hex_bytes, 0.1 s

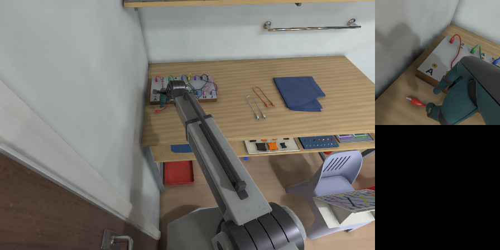R -146 717 683, -33 94 -12, -16 6 98, 5, tips 15 31 122, 15 64 122, 6 36 87, -8 31 78, -18 32 70. Base. Head -5 53. Camera 1606, 0 80 60, 100 0 0

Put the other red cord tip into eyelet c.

8197FF85080C7E07E9F3E800800800800800800800800800800800800800800800800800800800800
